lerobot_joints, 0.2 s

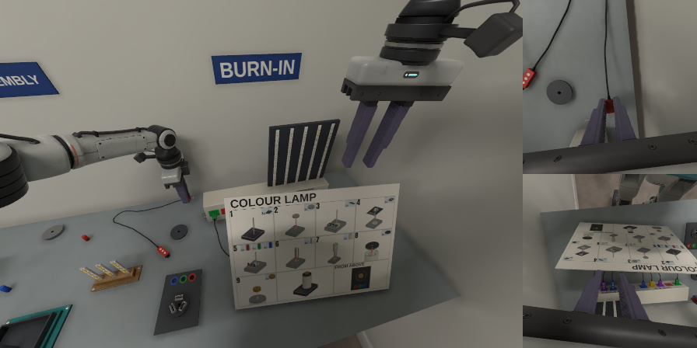R joints 133 39 -110 96 124 -95 53, 429 -190 356, -1 1 -100, -1 100 1, 32. L joints 92 31 -115 59 103 -71 -51, 592 287 55, 0 2 -100, 97 24 1, 15. Torso joints 383. Base. Head 0 41. Camera 154 0 560, 75 0 -66, 0 -100 0
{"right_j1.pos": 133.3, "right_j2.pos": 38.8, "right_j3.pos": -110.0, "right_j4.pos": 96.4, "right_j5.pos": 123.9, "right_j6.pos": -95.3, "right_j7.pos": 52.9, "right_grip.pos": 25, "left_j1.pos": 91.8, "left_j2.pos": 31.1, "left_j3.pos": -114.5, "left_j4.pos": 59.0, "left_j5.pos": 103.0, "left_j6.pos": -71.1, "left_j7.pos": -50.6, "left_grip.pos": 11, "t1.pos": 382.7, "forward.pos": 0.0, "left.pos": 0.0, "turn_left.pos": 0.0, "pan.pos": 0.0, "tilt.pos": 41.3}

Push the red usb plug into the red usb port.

{"right_j1.pos": 133.3, "right_j2.pos": 38.8, "right_j3.pos": -109.9, "right_j4.pos": 96.4, "right_j5.pos": 124.0, "right_j6.pos": -95.4, "right_j7.pos": 52.9, "right_grip.pos": 25, "left_j1.pos": 99.3, "left_j2.pos": 33.0, "left_j3.pos": -115.6, "left_j4.pos": 65.2, "left_j5.pos": 106.1, "left_j6.pos": -75.0, "left_j7.pos": -40.8, "left_grip.pos": 0, "t1.pos": 381.9, "forward.pos": 0.1, "left.pos": 0.0, "turn_left.pos": 0.0, "pan.pos": 0.0, "tilt.pos": 41.3}
